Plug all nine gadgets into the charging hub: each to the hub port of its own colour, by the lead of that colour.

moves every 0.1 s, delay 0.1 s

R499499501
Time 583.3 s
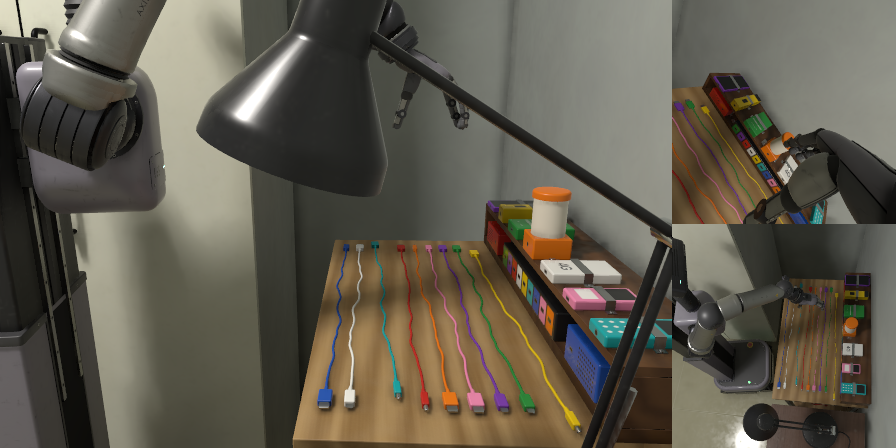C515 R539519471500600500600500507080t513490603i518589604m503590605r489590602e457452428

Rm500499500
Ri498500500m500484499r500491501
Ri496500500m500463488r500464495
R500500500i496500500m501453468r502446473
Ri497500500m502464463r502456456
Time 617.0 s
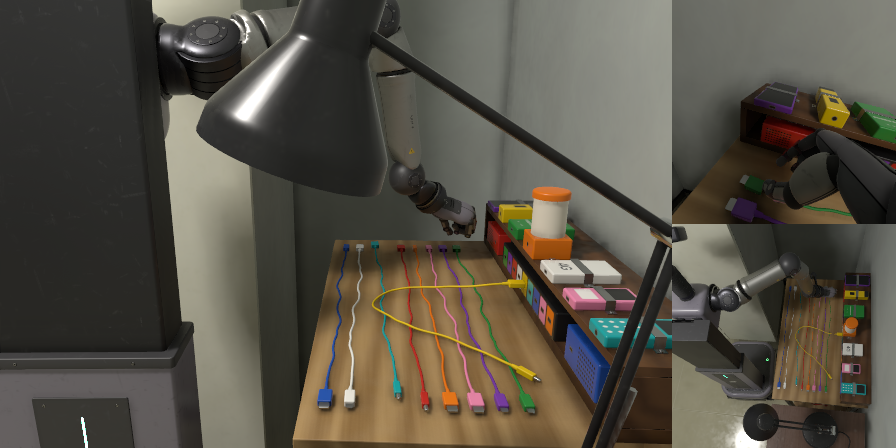C515 R566583529514581557597500476012t513522604i513557605m506537562r492534556e518478496

hold
hold
hold
R499507499
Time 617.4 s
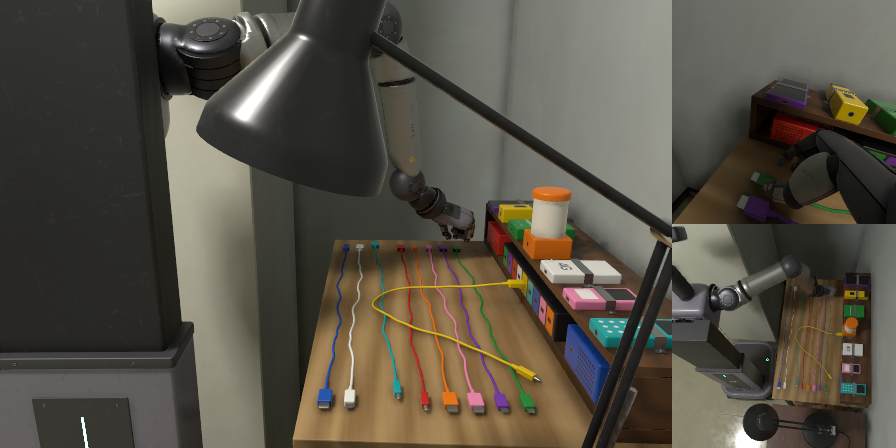C515 R567585532514581557597500477012t513522604i513557605m506537562r492534556e519481496

R499514499500500501500
R499518500
R500517501
R500511501
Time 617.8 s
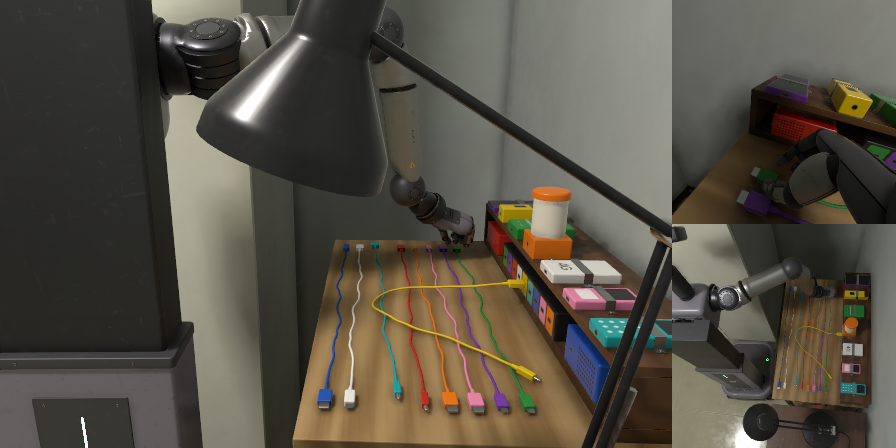C515 R566589532513581557597500477012t513522604i513557605m506537562r492534556e520485496

hold
hold
hold
hold
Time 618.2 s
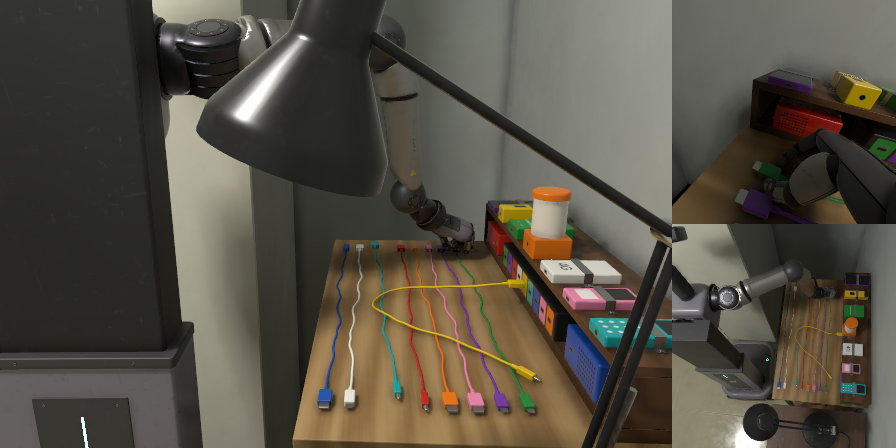C515 R567592532513581557597500477011t513523604i513557605m506537562r492534556e520488495

R499501500t500504500i500495500
R499502499501500499500
Ri500495500
Rt499504500i500494500
Rt499499500i500493500
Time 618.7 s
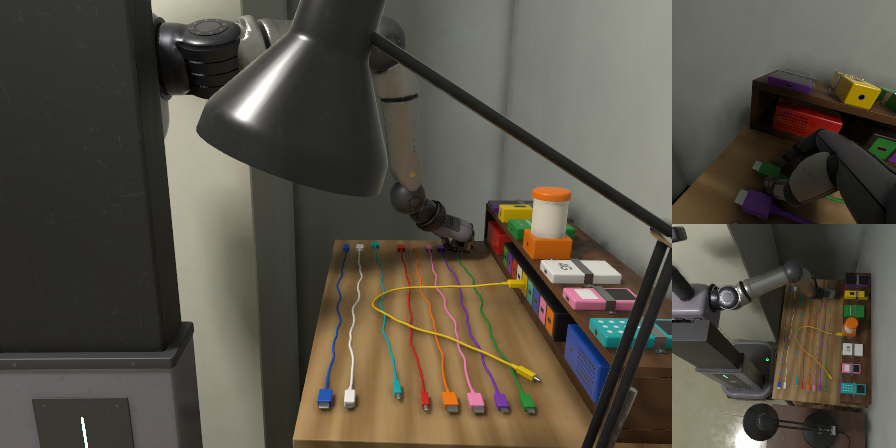C515 R567592532514580558597500477007t513525604i513554606m506537562r492534556e521488495

R498501500t500505499i501493498r500500499
R495492500499501501500t501512496i502488495m500500497r500500497
R491480499499504501500t501518494i503484493
R479468496500513501500t501515495i502487495
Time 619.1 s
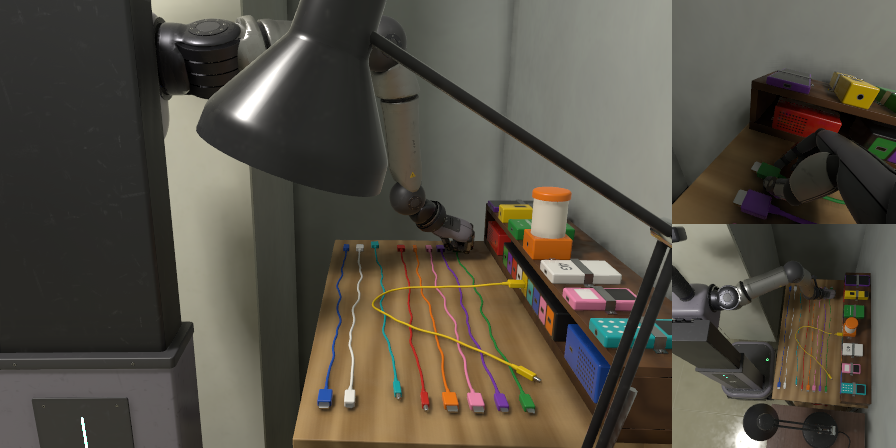C515 R567592532514581558597500477006t513526605i513551606m506537561r492534555e521488495

R465462491500524500500t500509497i501492497m500500497r500500498
R453461487500533500500t501508498i501493498r500500498
R447462485499537500500t501509497i501491497m500500497r500500498e471461526
R445463484499539500500t501511496i502489496m500500497r500500498e472464520
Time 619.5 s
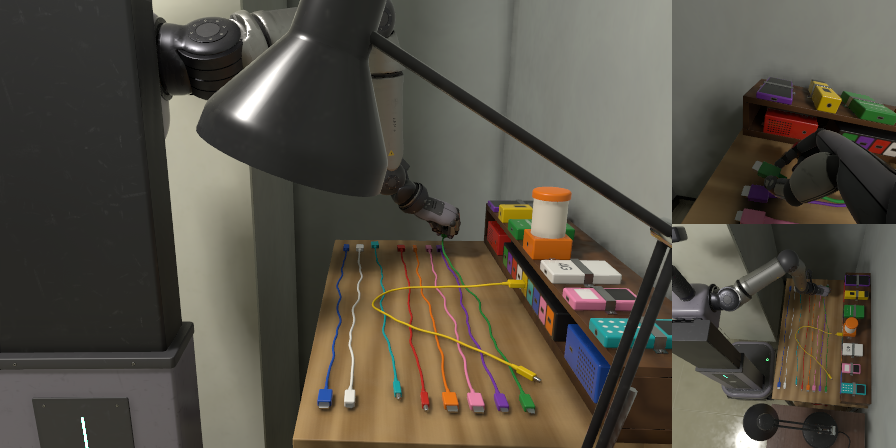C515 R558581530525580554591501458005t513526604i513551605m506537558r492534552e515476502

R445464483499540500500t501513496i502487495r500500498e476469513
R452469479499540500500t501514496i502486495m500500498r500500498
R464477475499539500500t501516495i502485494m500500498r500501498
R492492469499534500500
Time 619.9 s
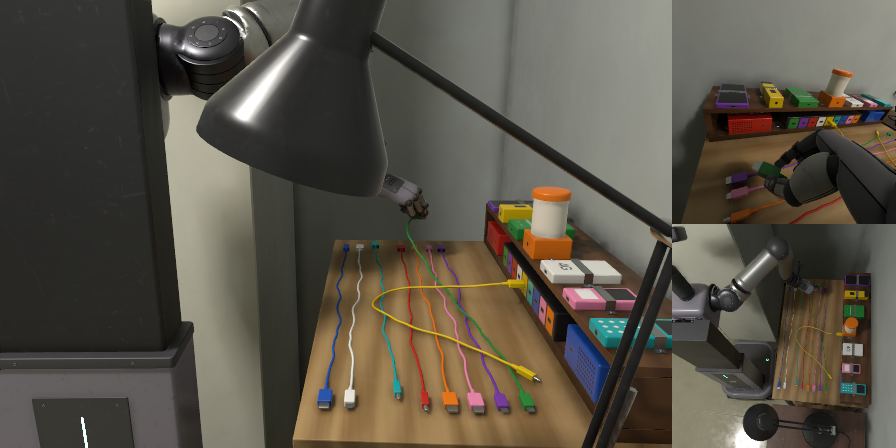C515 R542570525545580539565501424005t513527604i513551605m506537555r492534549e507465507

R520507464499530501500m500501498r500501499
R543518462499526501500t501513496i502487496r500501499
R554523461500523500500t501508498i501492498
R554524463500521500500t501506498i501494498
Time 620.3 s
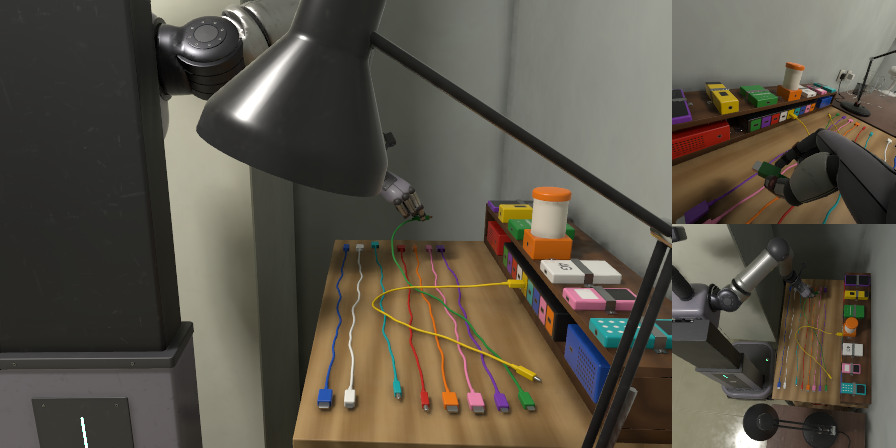C515 R545570514555581520534500406005t513527604i513551605m506538552r492535548e509466504

R550522466500520499500t501507498i501492498m500500501
R543520473500520499500t501509497i502491497
R537518479500520499500t500508498i501492498
R531516484500519500500t500507498i501493498
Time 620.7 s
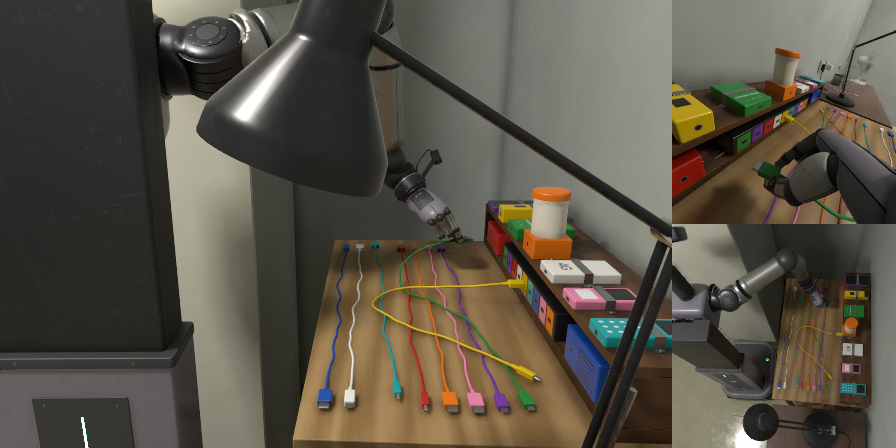C515 R562578503558581507512500401006t513526604i513552605m506538553r492536547e516476499

R526514487500517500500
R518509491500512500500t501507498
R509504495500507500500
hold
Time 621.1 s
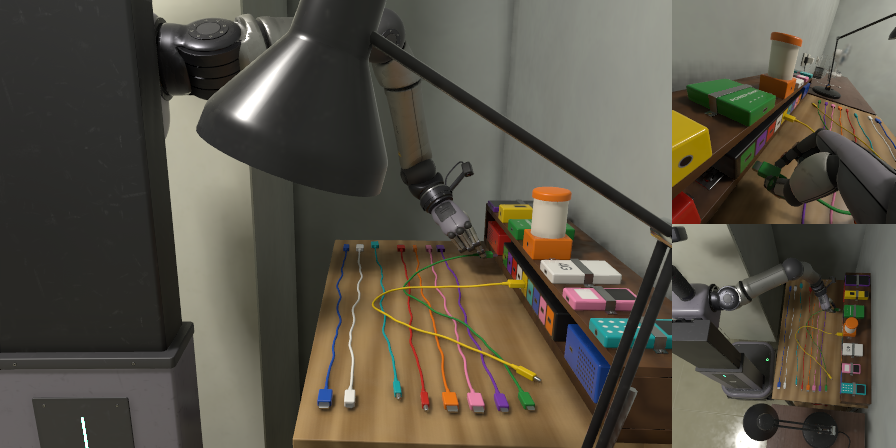C515 R571583497558581495492500400006t513526604i513552605m506538553r492536547e520486495

hold
hold
hold
R501499500499500500500
R503498499498501501500
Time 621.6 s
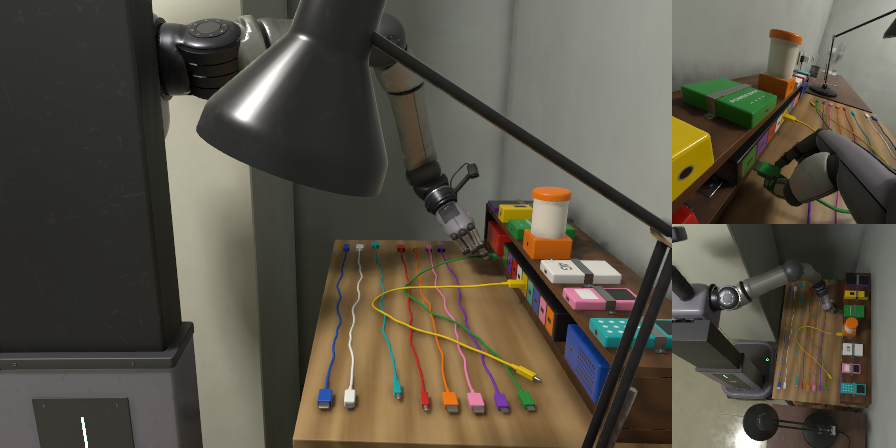C515 R572583497558581494490500401006t514526604i513552605m506538553r492536547e520487495

R504498499
R505498499
R505499499
R505499499
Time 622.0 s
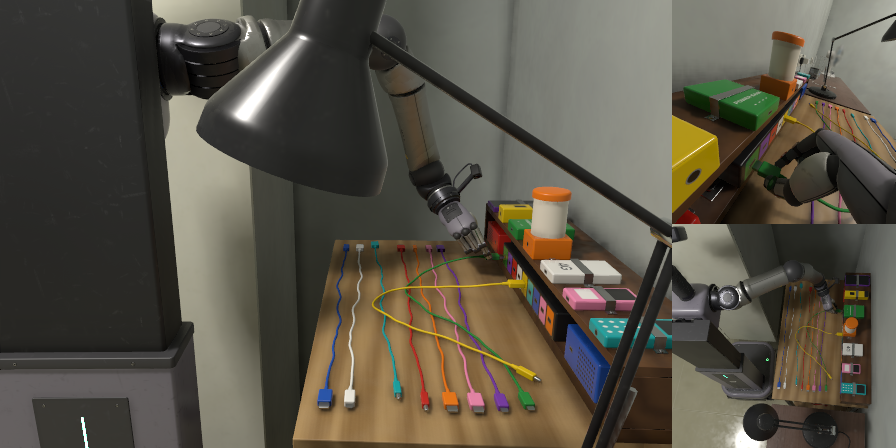C515 R573583497557582492489498401006t514526604i513552605m506538553r492536547e520488495

R504499499
hold
R501499500i501492497
Rt501509498i501490497
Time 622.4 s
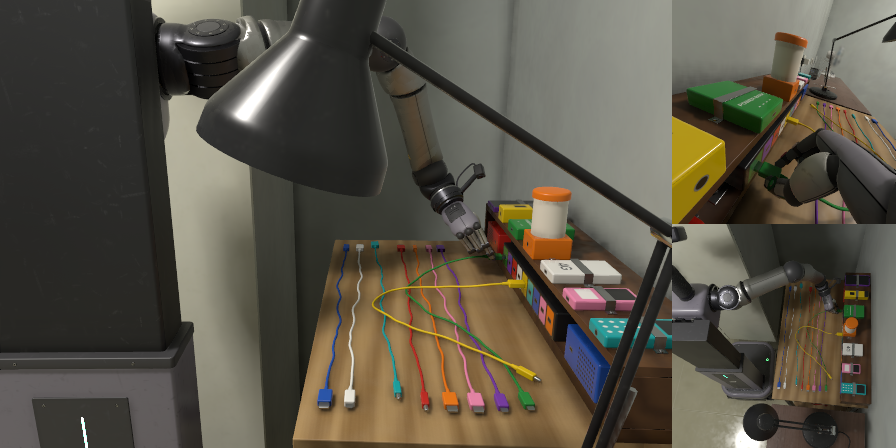C515 R574583496557582492489498401006t513527604i513552605m506538553r492536547e521488495

Rt502511497i502489496
Rt502513496i502487496
Rt502516495i503484494
R502499500503500499500t504526488i505474487
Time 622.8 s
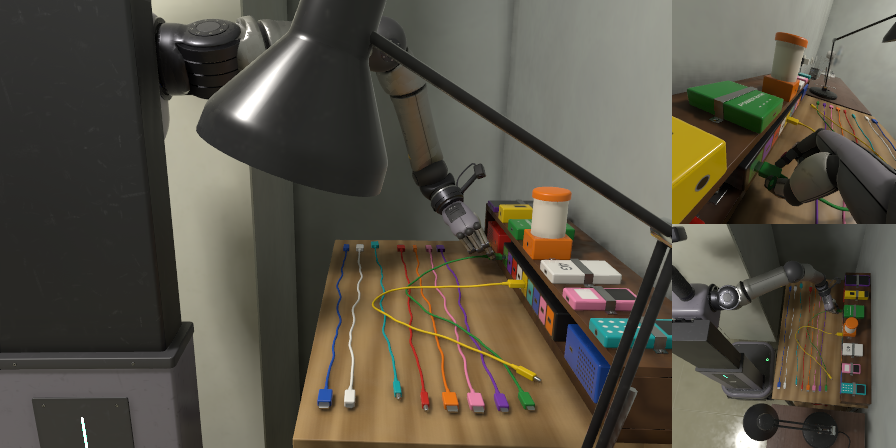C515 R574583497557582492489498401005t513527604i513551605m506538553r492536547e521488495

R503500500506500499500t505534481i507466480
R505501501504500499500i507466479
R506502501498500500500
R507502502492499500500t506533482i507465479r500501500
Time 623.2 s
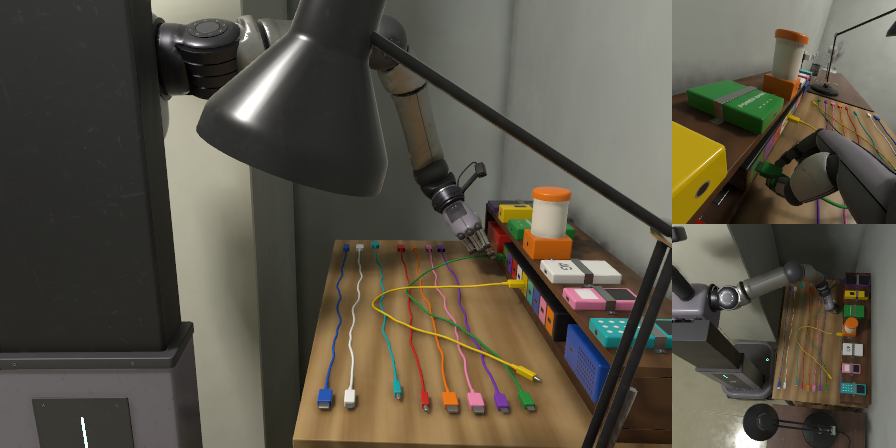C515 R575583497558582495489502401003t512529603i513551605m506538553r492536547e521488493

R507501503490499500500i508465479
R507499503494499500500
R506498501502500500500e503501493
R506498500508500499500e507495483
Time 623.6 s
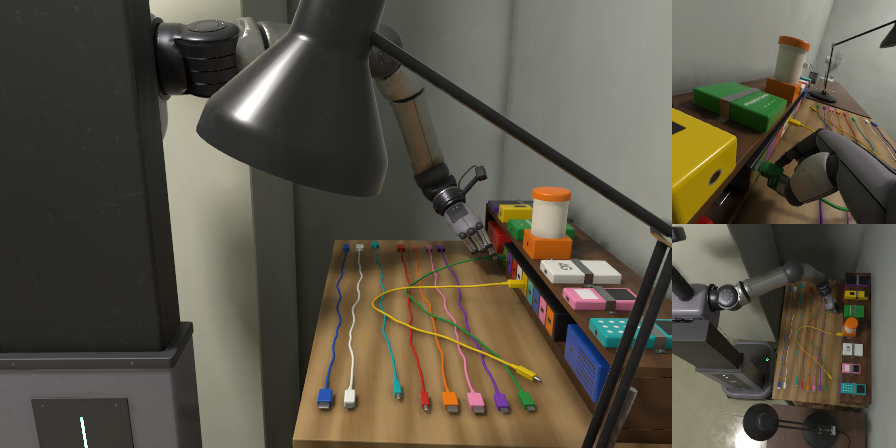C515 R576583497557581488489493401003t511530603i513552605m506538553r492536547e520491497

R505499499511500499500
R505501500506499499500
R505504501499499500500t510532482m500500499
R505504503492499500500
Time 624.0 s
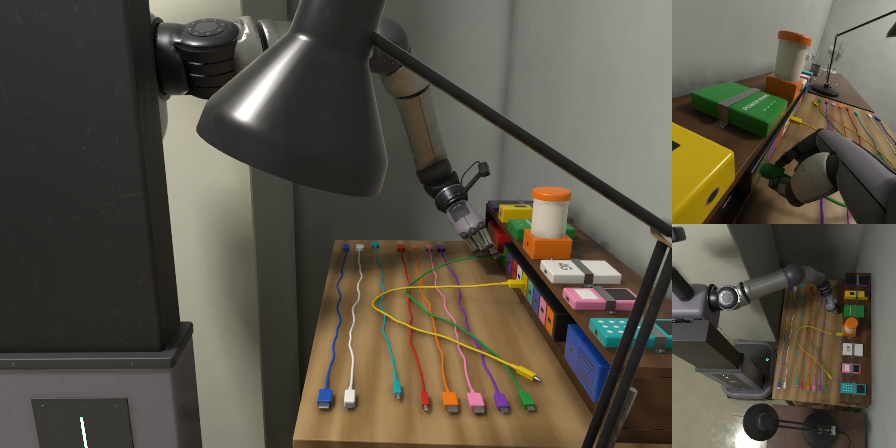C515 R576583496558582495488502401002t509530603i513552605m506538553r492537547e522489491

R505502504489499500500
R504500503494499500500
R504499501501500500500
R501499500505500500500t510531483
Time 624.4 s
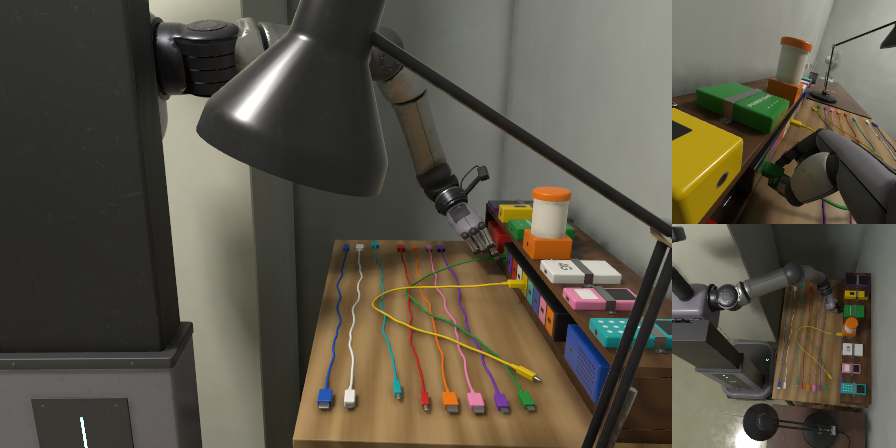C515 R577583497557581488489493401002t510530603i513553606m506538552r492537547e521493495

R499499499
R498500499
hold
hold
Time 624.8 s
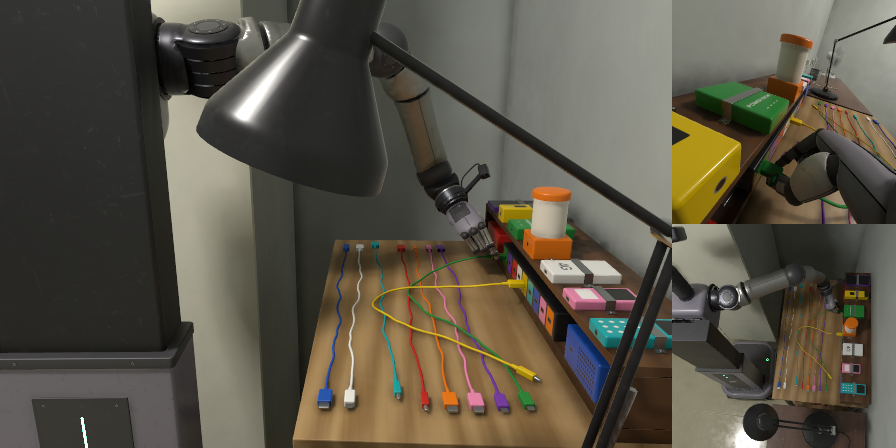C515 R576583497557582491489497401003t513530603i513552606m506538552r492537547e522491493

R499499499
hold
hold
hold
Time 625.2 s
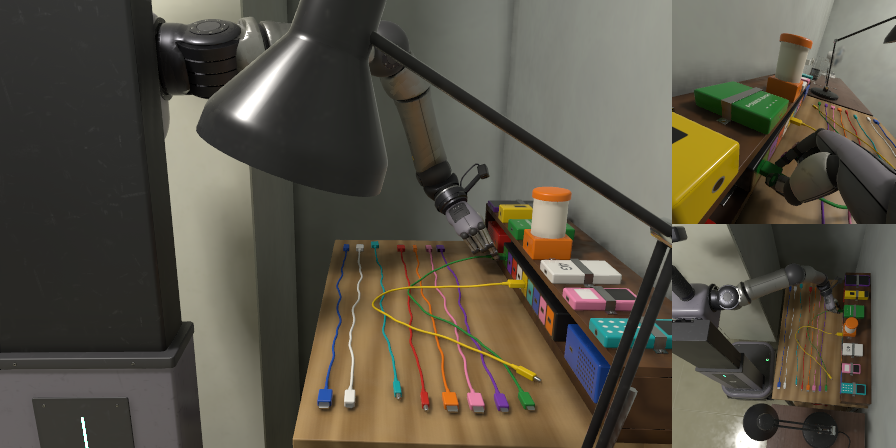C515 R576583497557582491489497401003t514529603i513552605m506538552r492537547e522490493

Rt504521491i505476489
R499498500t501504499i501496499
R494489501t500499500i500501500e502492492
R488480503500499500500t500498500i500503500
R483474507501493501500t501497500i500503500
R479474511502485503500t500495500i500504500m500500501r500499501
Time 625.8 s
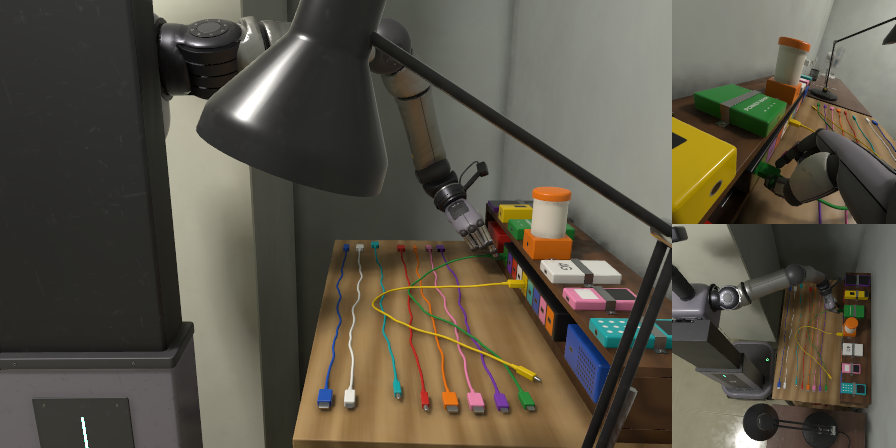C515 R575581497557582491489497401006t514528604i513554606m506538552r492537547e522488491

R480481518504474506500i500502500m500499505r500499504
R481490524505465508500t499497501m500499507r500498506
R483496528505459509500m499498506r500498506
R484499530505456508500m499500505r500499504
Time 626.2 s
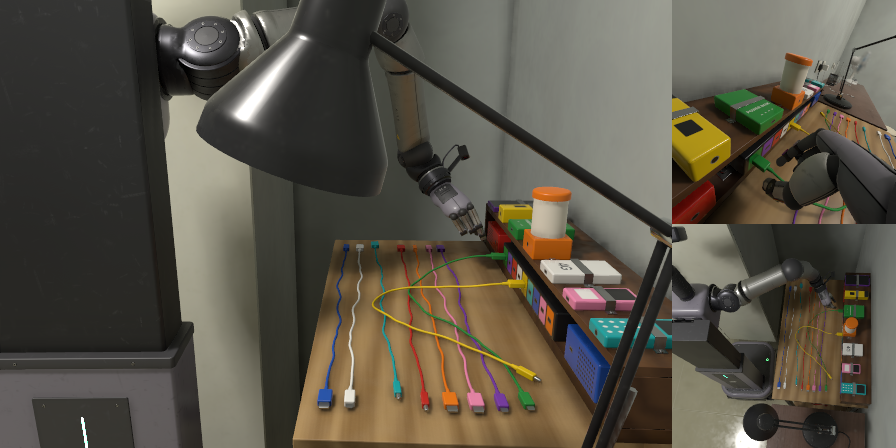C515 R569575503553584508513501401011t513523604i513557606m506537556r492535551e520476490

R486501530504455505500m500499503
R487503529504454502500m500500502r500500501e497489497
R489505527503454499500m500500502r500500501e502497492
R491507526503454496500
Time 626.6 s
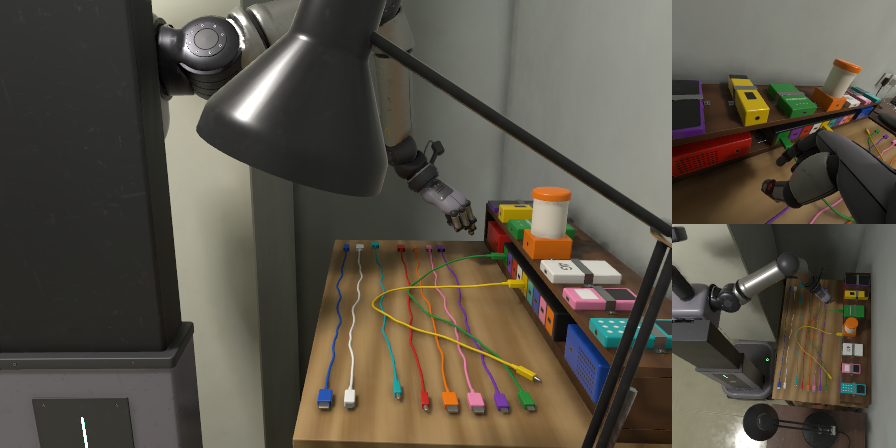C515 R565575513537586534558508419012t513522605i513557606m505536561r492534555e518469491

R492508525503454493500
R493508526504455492500e509515487
R492511526504459492500e509518489
R492513526503465493500
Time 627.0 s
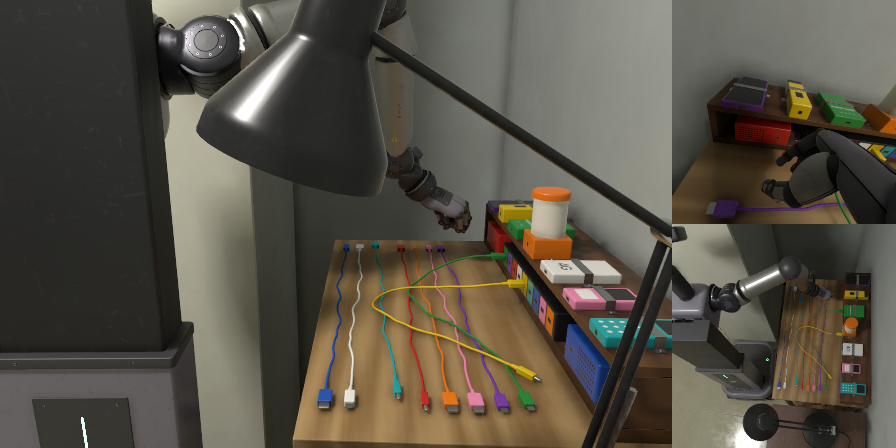C515 R562578522520583551590505457012t513522605i513557606m505536562r492534555e520472486

R491519525502476495500
R491521524
R493517517501494499500
hold
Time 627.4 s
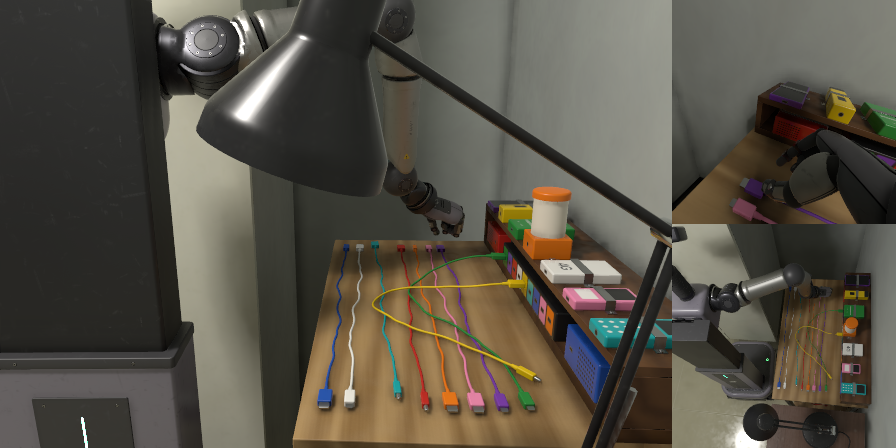C515 R559583530508581558599500487012t513522605i513557606m505536562r492534555e523479484

hold
hold
hold
R498505495500501500500
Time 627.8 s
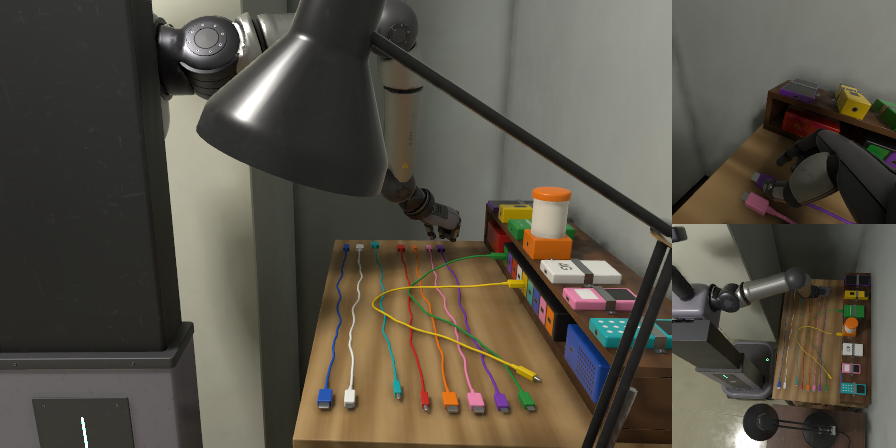C515 R558585533507581558599500489012t513522605i513557606m505536562r492534555e524483483

R498511491
R498516491
R499517495500501500500
R500513502
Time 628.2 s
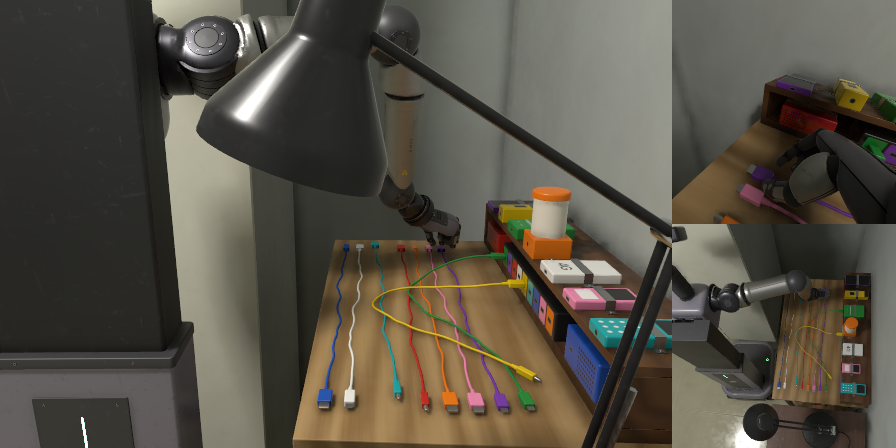C515 R558589531507581558599500488012t513522605i513557606m505536562r492534555e524485481

R500508507
R499504508
hold
hold
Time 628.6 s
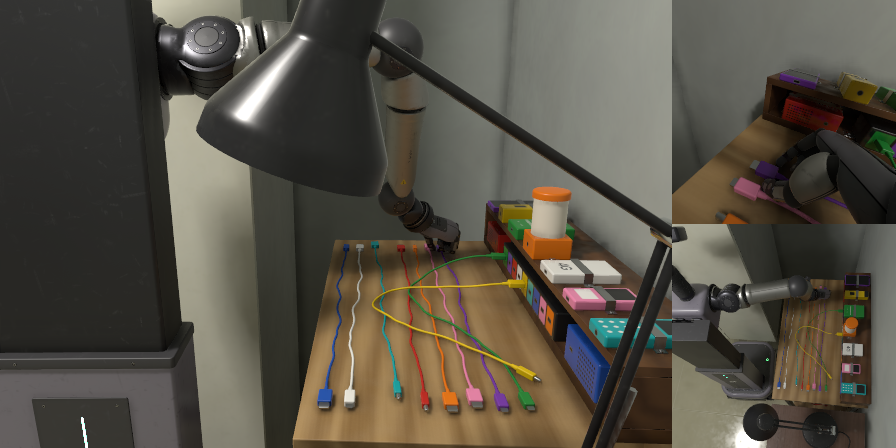C515 R558592532507581558599500487011t513522605i513557606m505536562r492534555e525490478

R499499501t499499500
hold
hold
R500501501t499505500i500494500
R500502501t500505500
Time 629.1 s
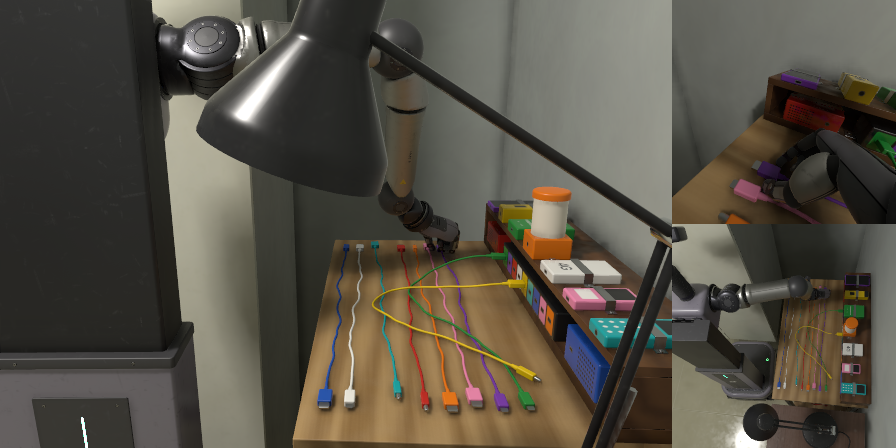C515 R558592533507581558599500487012t513522605i513557606m505536562r492534555e525491478

R500502501500500499500t500506500i500494500
Rt500506500i501493500
Rt500505498i501494498
R499501500t500512496i502488496m500500498r500500498
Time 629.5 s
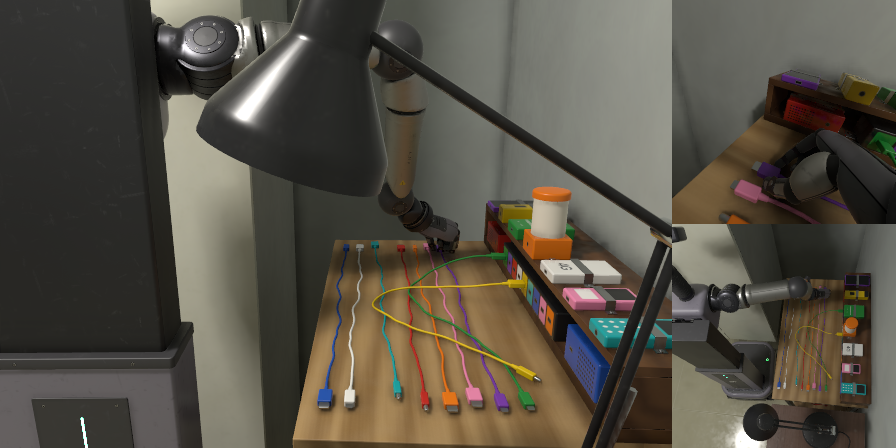C515 R558592533508581558599500487006t514525605i513552606m505536563r492534555e525491478

R498492501500501500500t500518493i503483492m500500497
R494480500500503500500t500519493r500500497
R482469498500513500500t500517495i502485495m500500497
R468464495500523500500t501511497i501490497m500500497r500500498
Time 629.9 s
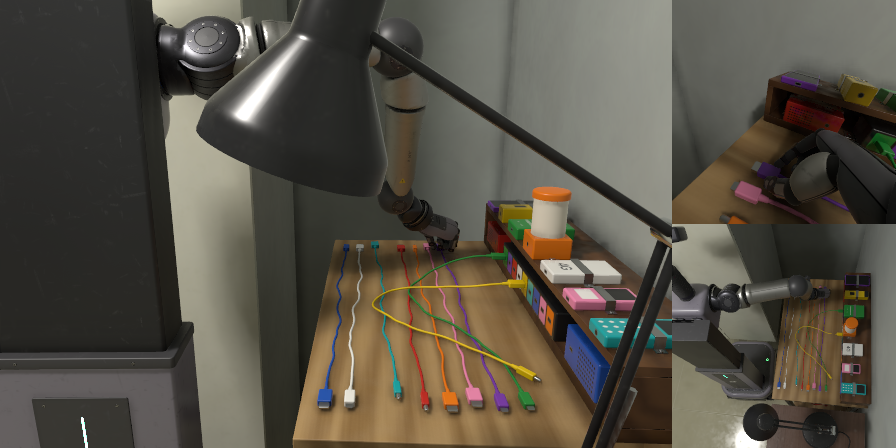C515 R558590533508581558599500486004t513526604i514550605m505536560r492534553e525489480

R457464492500531500500t501509498i500490497r500500498e492473514
R451465490500535500500t501511497i501488496m500500497r500500498
R449465489499537500500t502513496i502486495r500500498
R450466488499537501500t502515495i502485494m500500497r500500498
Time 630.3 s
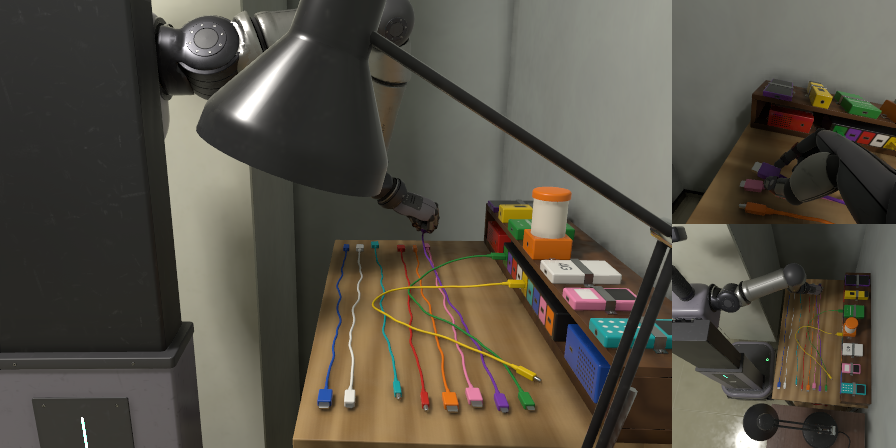C515 R548579531524580555591500459005t512526605i513551606m505537557r492534551e522479485

R458469483499537501500t503517494i503484493r500500498
R471475475499537501500t502519494i503482493m500500498r500501498
R494485464499536500500m500501498
R515496455499535500500e498489497
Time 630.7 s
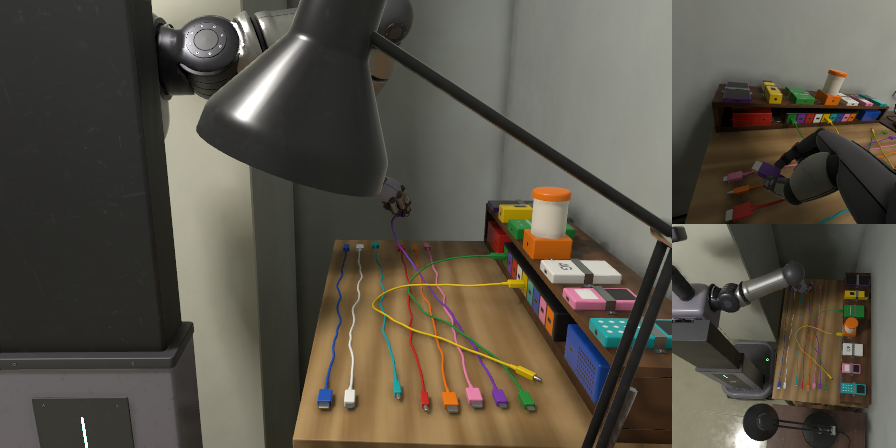C515 R535569526543581540568500426004t513526605i513550605m505537554r492534548e522479485

R534507451500531500500t502518494r500501499e494482504
R544515451500527500500t502515495i503484494e494485506
R549519452500524499500t502517494i503483493e495491509
R550520454500522499500i503482493
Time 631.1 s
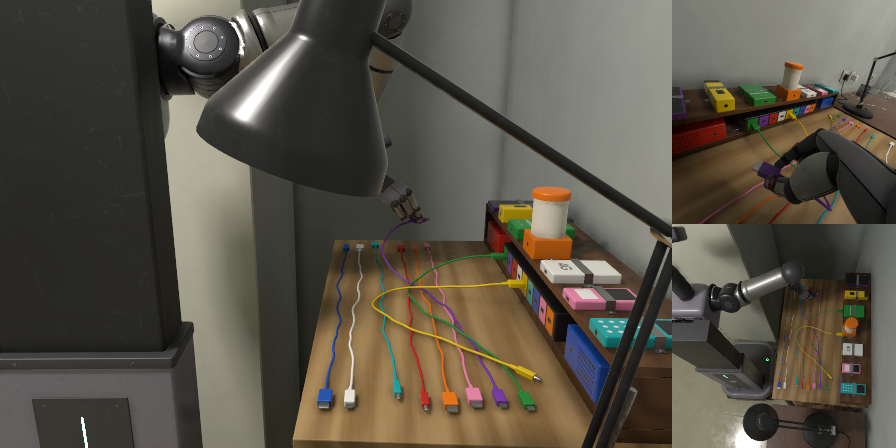C515 R543570511554581522538500407005t513527605i513551606m505538553r492536547e521474485

R548519458500521499500
R544518464500519500500
R538517471500518500500t501515495i503485495
R533516478500518500500t501510497i502490497
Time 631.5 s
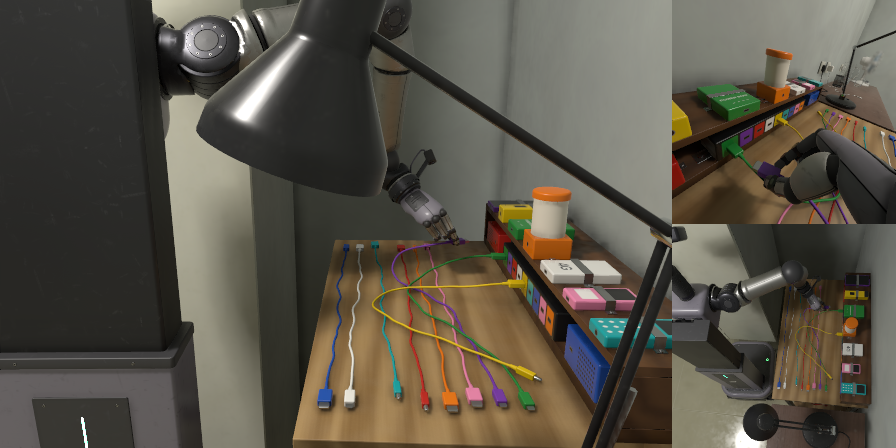C515 R558577496558581509515500401005t513527605i513551606m505538553r492536547e522476485

R529515484500517500500t500508497i501491497
R525513488500516500500
R517509491500511500500
R508504495500507500500m500500501
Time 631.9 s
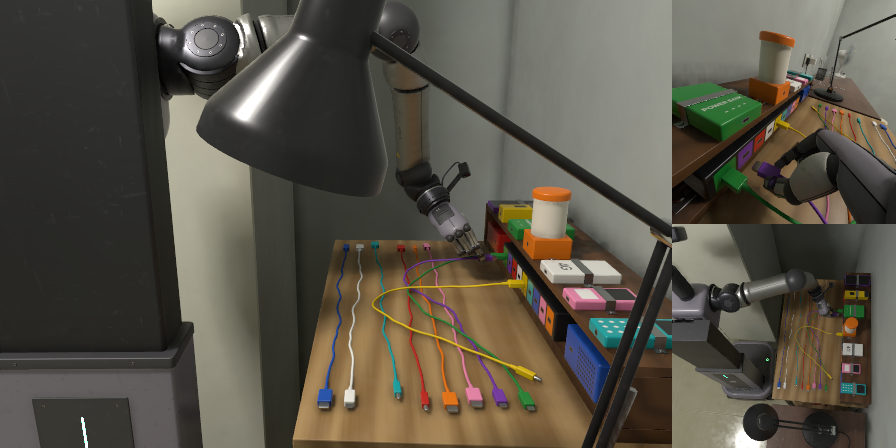C515 R569582490559581497495500400006t513526605i513551606m505538553r492536547e524485481

hold
Rt501510498
hold
hold
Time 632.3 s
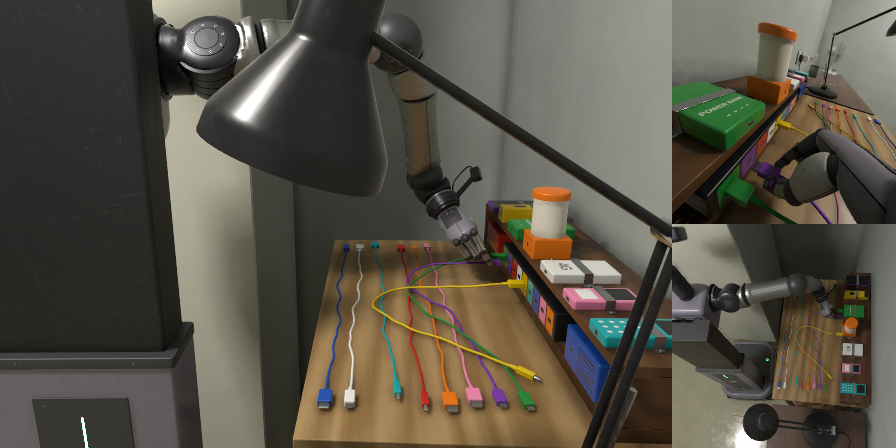C515 R571583488558581494489500401006t513526604i513551606m505538553r492536547e525488479

R502498498499500500500
R504498497498500500500
R505498497
R505499499
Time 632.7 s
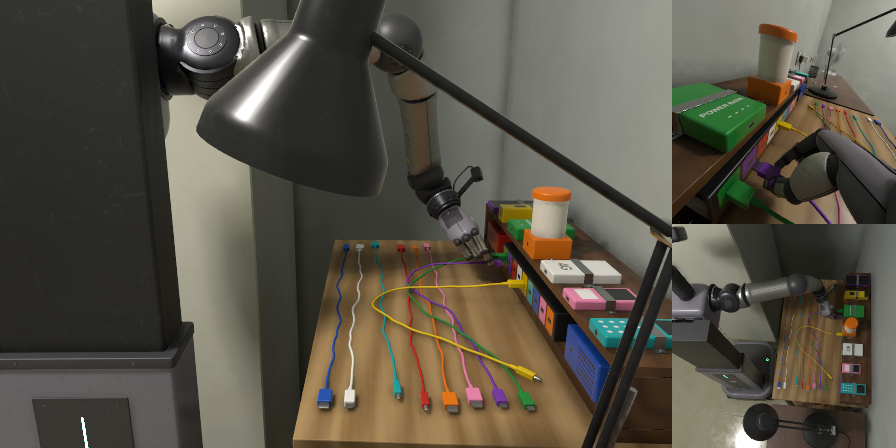C515 R572583488558581493489499401006t513526605i513551606m505538553r492536547e525489479

R506498500
R505498500
R504498500
Rt501511497i502489497
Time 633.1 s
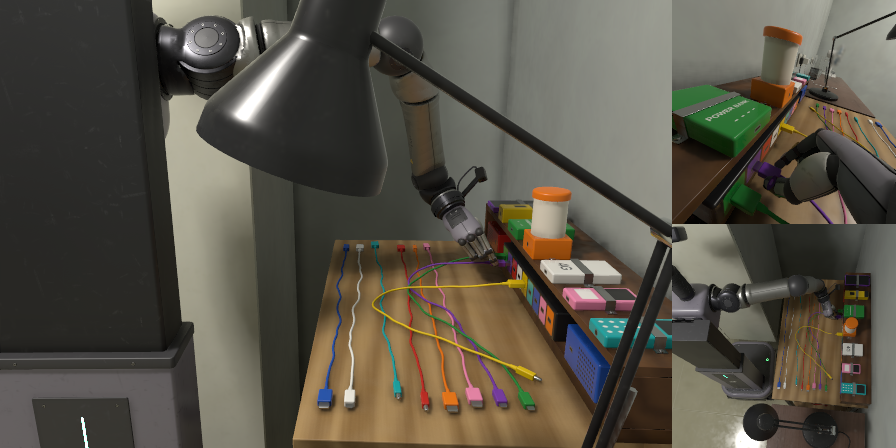C515 R573583488558581492489498401005t513526605i513551606m505538553r492536547e525490479

Rt501513496i502488496
Rt502514495i502486495m500500499
Rt503516495i503484494
Rt503517494i503483493
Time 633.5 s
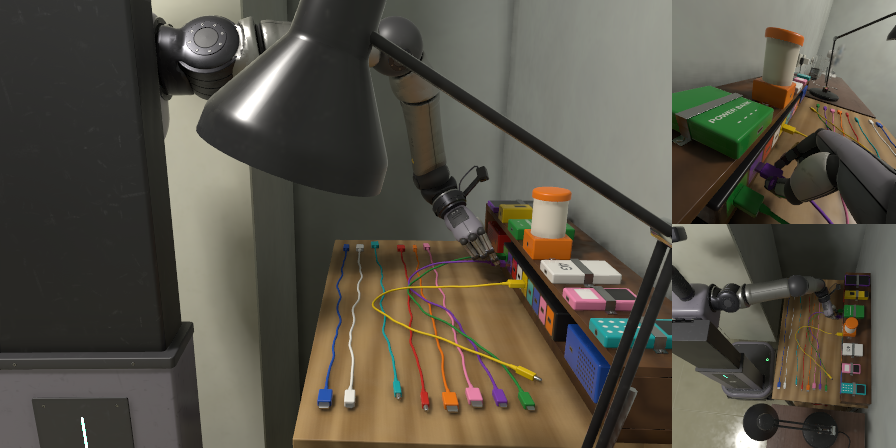C515 R574583488558581492489498401005t512527605i513551606m505538553r492536547e525490479

Rt503518494i503482493
hold
hold
hold
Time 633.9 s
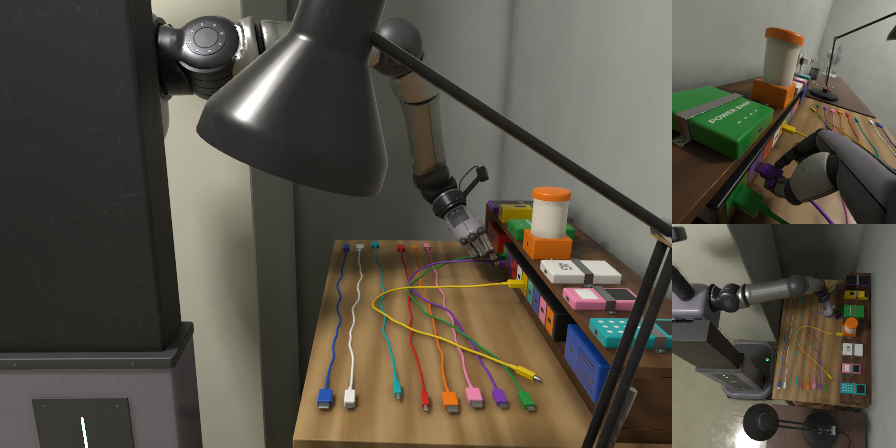C515 R574583488558581492489498401005t512527605i513551606m505538553r492536547e525490479

hold
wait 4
R497500500
R495500500
R493500500
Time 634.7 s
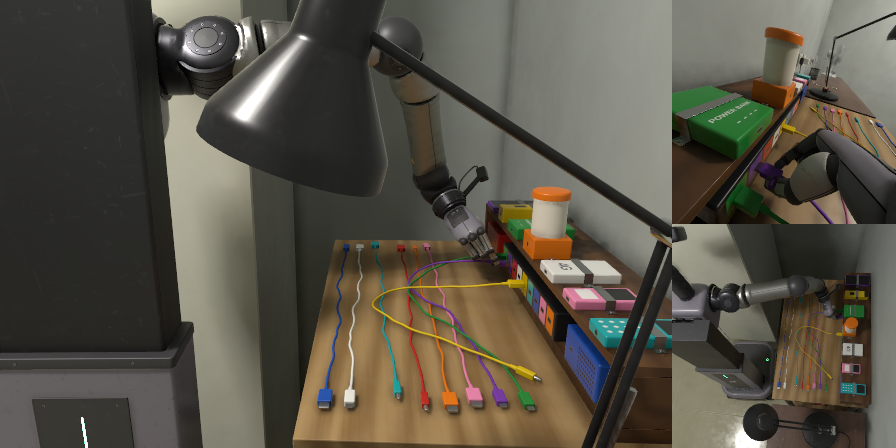C515 R574583488558581492489498401005t513527605i513551606m505538553r492536547e525490479

R493499500t503513496i502488496
Rt502509498i501492498
hold
R498499500m500500501
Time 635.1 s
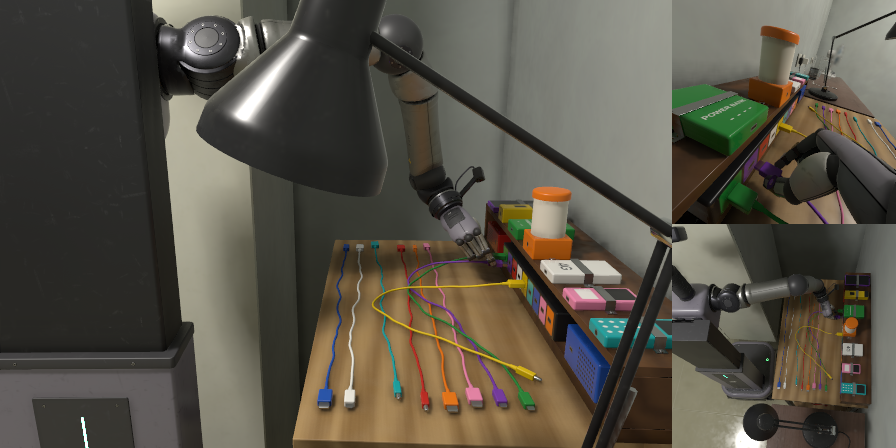C515 R572583488558581492489498401005t514526605i513551606m505538553r492536547e525489479

hold
hold
R499499502498495498500
R499499504496491496500
R499499503496491496500
